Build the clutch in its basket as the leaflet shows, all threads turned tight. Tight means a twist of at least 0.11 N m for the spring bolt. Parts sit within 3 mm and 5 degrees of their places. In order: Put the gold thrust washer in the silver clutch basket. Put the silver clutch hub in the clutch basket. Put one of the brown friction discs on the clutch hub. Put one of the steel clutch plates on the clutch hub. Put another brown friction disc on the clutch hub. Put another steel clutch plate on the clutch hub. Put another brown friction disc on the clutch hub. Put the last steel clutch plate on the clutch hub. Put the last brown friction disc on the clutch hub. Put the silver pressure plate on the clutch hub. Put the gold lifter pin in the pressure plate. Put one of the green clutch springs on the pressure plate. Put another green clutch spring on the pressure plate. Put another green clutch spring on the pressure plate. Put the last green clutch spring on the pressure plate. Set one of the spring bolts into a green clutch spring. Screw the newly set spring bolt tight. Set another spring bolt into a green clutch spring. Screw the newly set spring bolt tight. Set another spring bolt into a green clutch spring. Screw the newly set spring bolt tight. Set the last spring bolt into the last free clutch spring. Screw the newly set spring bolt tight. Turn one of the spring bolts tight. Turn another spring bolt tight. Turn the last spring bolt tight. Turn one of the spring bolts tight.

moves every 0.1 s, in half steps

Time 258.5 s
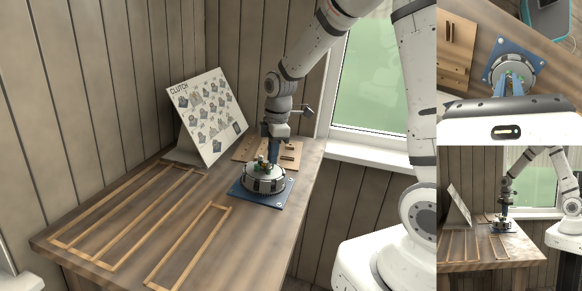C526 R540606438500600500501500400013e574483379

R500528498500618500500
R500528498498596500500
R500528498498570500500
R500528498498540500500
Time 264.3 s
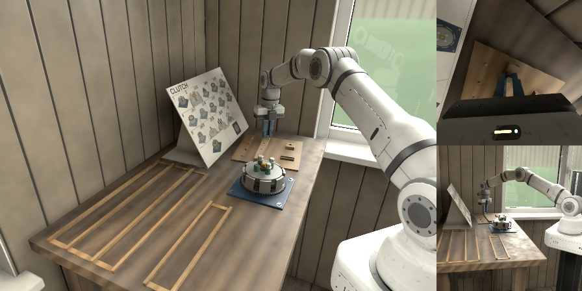C526 R549621519500600500598500521013e572534432

R491432464500462500500
R484440436500430500500
R477452418500408500500
R476466410498400498500
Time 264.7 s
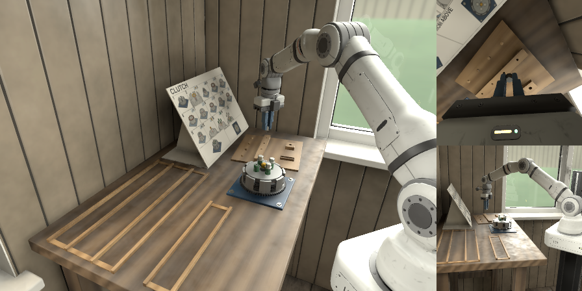C526 R546608508500600501581500559013e572518423

R479474408498398498500
R477476408498398500500
R477474408500398500500
R476474410500398500500
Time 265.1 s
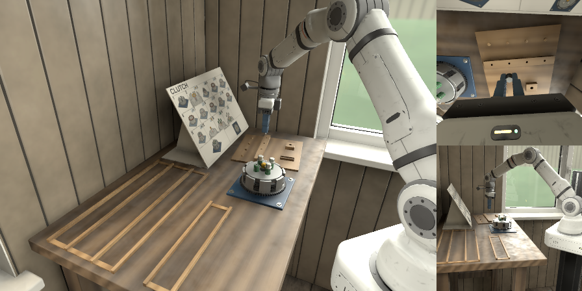C526 R542603489500600500522500598013e571503410

R476474410498396498500
R476474410498396498500
R477474408498398500500
R479474408500398500500
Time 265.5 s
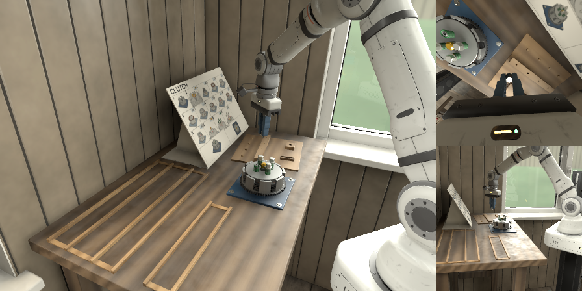C526 R538599473501600500459500591013e571492396

R478474410500396500500
R476476410498396500500
R476476410498398500500
R476476410498398500500
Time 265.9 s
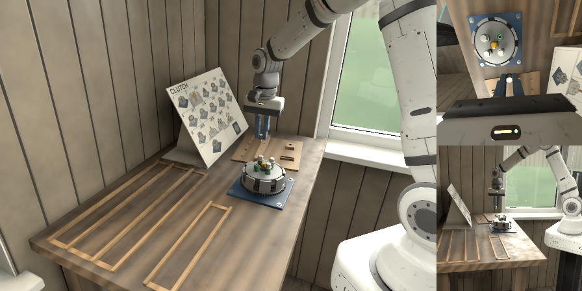C526 R533593452500600500406500533013e572484383

R478478410500398500500
R478488414500402500500
R484518436498426500500
R491544462498456500500
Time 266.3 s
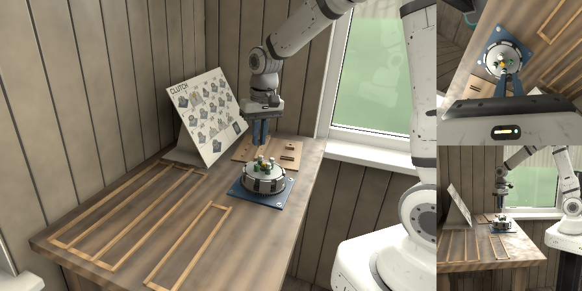C526 R529591435500600501405500469013e574480372

R497544485498480500500
R499522496
hold
hold
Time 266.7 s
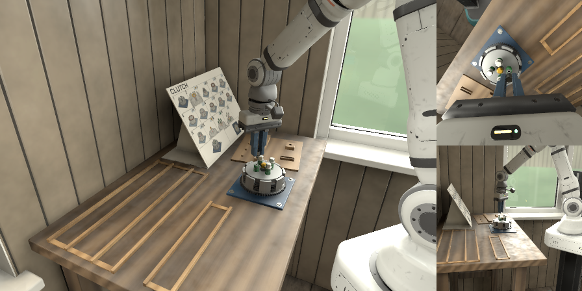C526 R528597433500600500408500460013e572481374

hold
hold
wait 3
R500514500
R500526500
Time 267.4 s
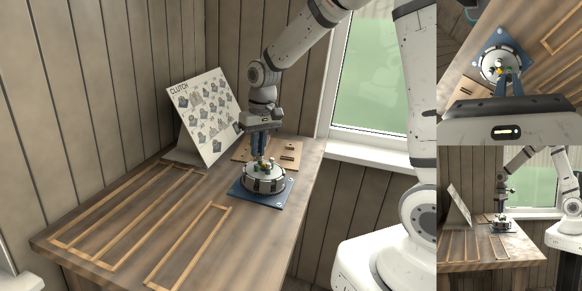C526 R529599433500600500408500461013e572481374

R500528500
R502518500
R502514500
R500512500
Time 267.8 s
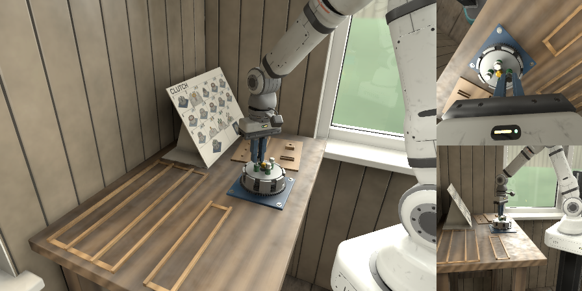C526 R529602433500600500408500461013e571482376

hold
R500502500
R500500500
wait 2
R500502500
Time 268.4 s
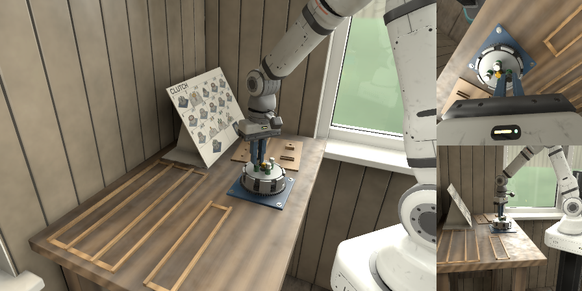C526 R529604433500600500408500461013e570483377

R500506500
R500506500
R500504500500508500500
R500502500500546500500
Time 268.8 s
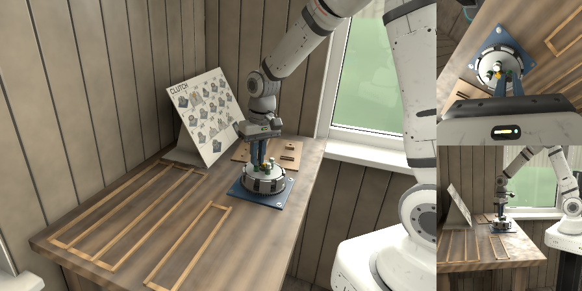C526 R529604433500600500407500462013e570483377

R500502500500590500500
R500502500500614500500
R500502500500620500500
R500502500500620500500
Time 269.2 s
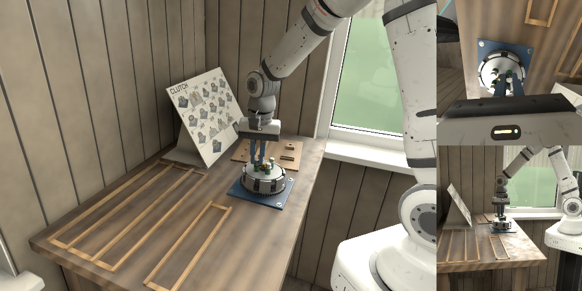C526 R528604433500600500405500531013e570483377

R500502500500620500500
R500502500500620500500
R500502500500620500500
R500502500500620500500
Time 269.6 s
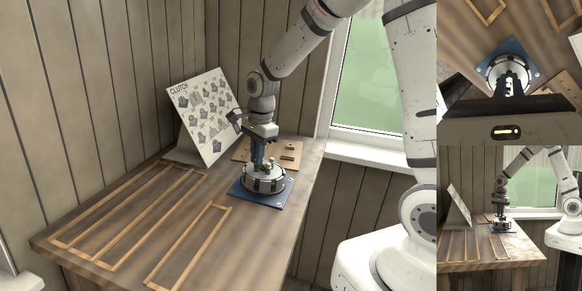C526 R528605434500600500459500591013e570483378

R500502500500620500500
R500502500500620500500
R500502498500620500500
R500502498500620500500
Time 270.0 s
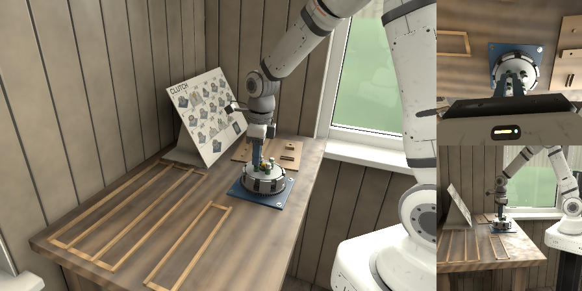C526 R528605434500600500540500592013e569483378

R500502498500620500500
R500502498500622500500
R500502498500622502500
R500502498500620502500
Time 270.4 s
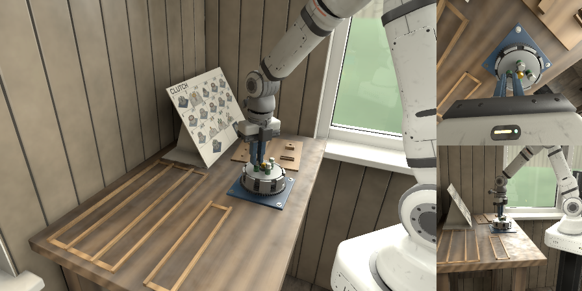C526 R528605434500600500595500531013e570483378

R500502498500620500500
R500500498500620500500
R500500498500620500500
R500500498500620502500
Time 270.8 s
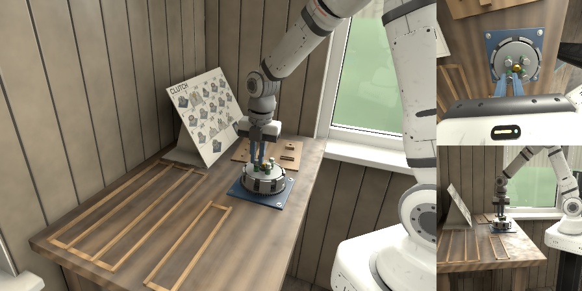C526 R529605434500600500587500451013e570483378

R500500498500620502500
R500500498500620500500
R498500498500620500500
R498500498500620500500
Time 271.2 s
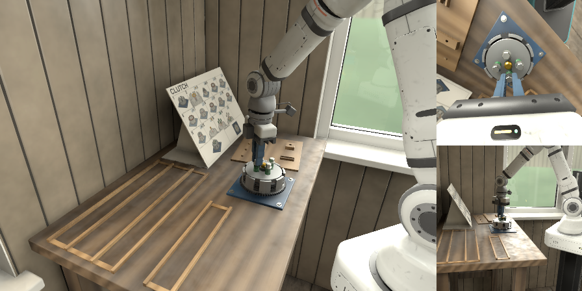C526 R529605434500600500521500402013e570483378

R498500498500616500500
R498500498500604500500
R498500498502590500500
R498500500502568500500
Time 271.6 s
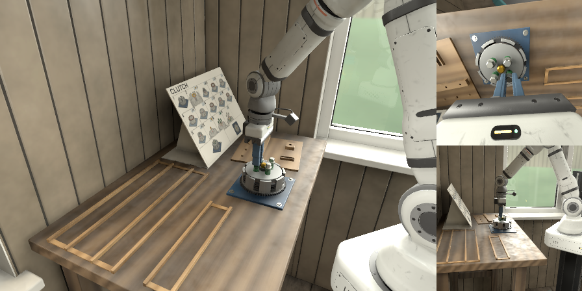C526 R529605434500600500450500414013e570483377

R498500500500548500510
R500500500500526502509
hold
hold
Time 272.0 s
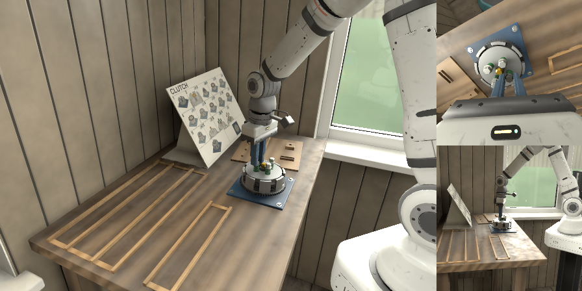C526 R529605434500600500431500427021e570483377

hold
hold
R500500500500454498500
R500500500500406498500
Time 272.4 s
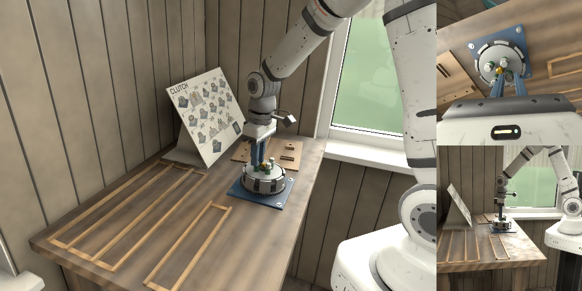C526 R529605434500600500448500415022e570483377

R498500500500382500500
R500498500500382500500
R500498500500382500500
R500500500500380500500
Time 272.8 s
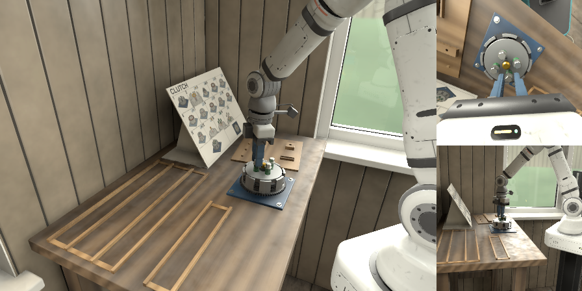C526 R529605434500600500518500402022e570483377

R500500500500380500500
R500500500500382498500
R500498500500382498500
R500500500500382500500
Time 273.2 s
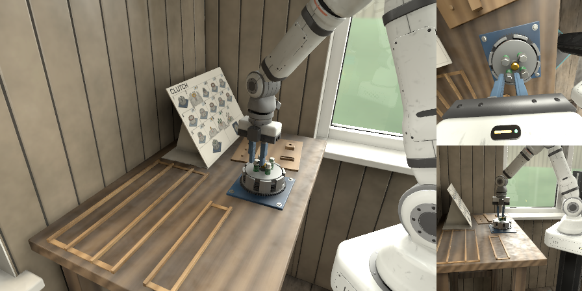C526 R529605433500600500585500447022e570483377

R500500500500380500500
R500500500500380500500
R498498500500382498500
R500500500500382498500
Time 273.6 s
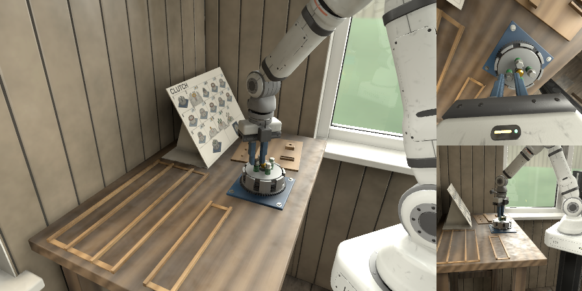C526 R528604434500600500593500537022e570483377

R500500500500382498500
R500500500500380500500
R500498500500380500500
R500498500500382500500
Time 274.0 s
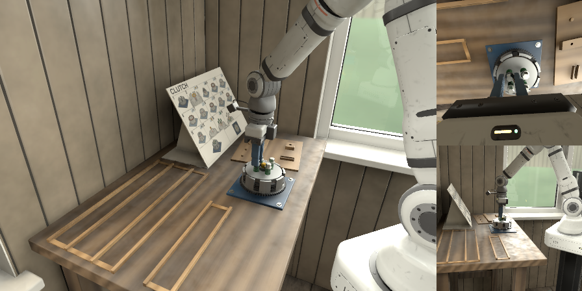C526 R529604434500600500534500594022e570483377

R500500500500382498500
R500500500500382498500
R500500500500380498500
R500498500500380500500
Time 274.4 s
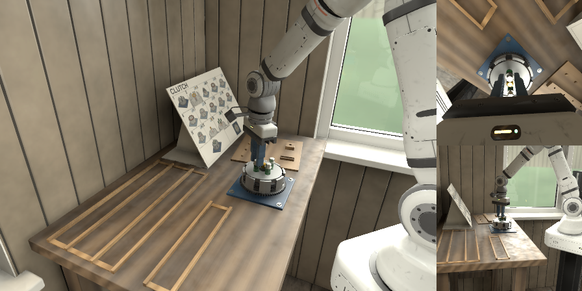C526 R529604433500600500463500593022e570483377

R500498500500382500500
R500500500500386500500
R500500500500402500500
R500500500500426500500
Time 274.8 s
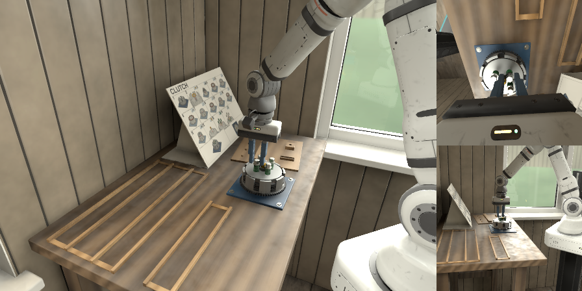C526 R528604433500600500406500534022e570483377

R500500502500460500500
hold
R500500500500498500500
R500498500500500500479
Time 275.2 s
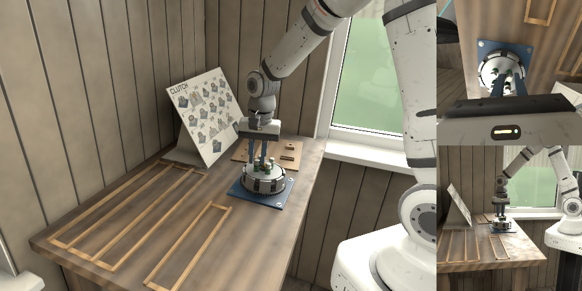C526 R528604434500600500403500522022e570483377

hold
R500500500
hold
hold
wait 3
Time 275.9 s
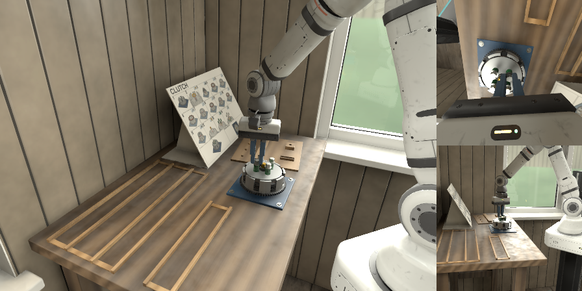C526 R528604434500600500403500522013e570483377

R500500500500546500500
R500500500500594500500
R500500500500618500500
R500500500500618500500
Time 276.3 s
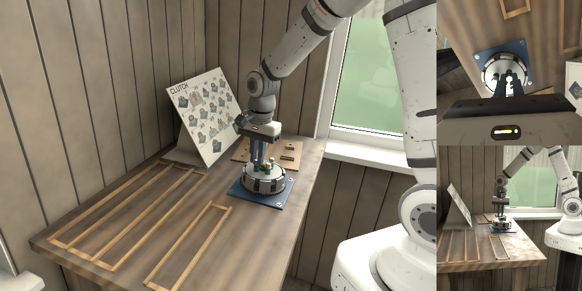C526 R528604434500600500426500568013e570483377

R500500500500618500500
R500500498500618500500
R500500498500618500500
R500500498500620502500
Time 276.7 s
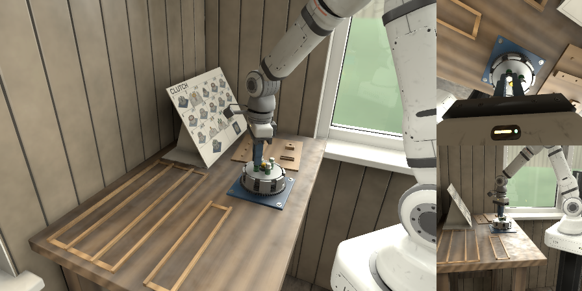C526 R528604434500600500500500600013e570483377

R500500498500620502500
R500500498500620500500
R500500498500618500500
R500500498500618500500
